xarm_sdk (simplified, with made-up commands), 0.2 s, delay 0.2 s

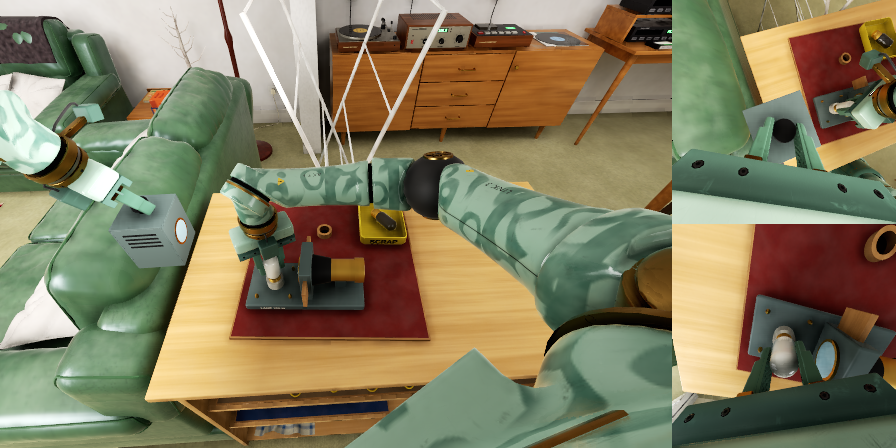R 503 -124 919, -1 0 -100, -8 -100 1, 31. L 621 47 1088, 21 -37 -91, -86 -50 0, 29. Base. Head -32 47. Camera 110 -43 1451, 58 -36 -73, -53 -85 0
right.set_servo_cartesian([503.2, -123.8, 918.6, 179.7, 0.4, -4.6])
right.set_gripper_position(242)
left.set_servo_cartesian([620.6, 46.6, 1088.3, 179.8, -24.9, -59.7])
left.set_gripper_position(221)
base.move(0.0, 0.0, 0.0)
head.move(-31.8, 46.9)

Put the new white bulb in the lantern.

right.set_servo_cartesian([501.6, -121.8, 914.8, 179.5, -0.4, -57.6])
right.set_gripper_position(212)
left.set_servo_cartesian([620.4, 46.9, 1088.9, 179.8, -25.0, -59.7])
left.set_gripper_position(146)
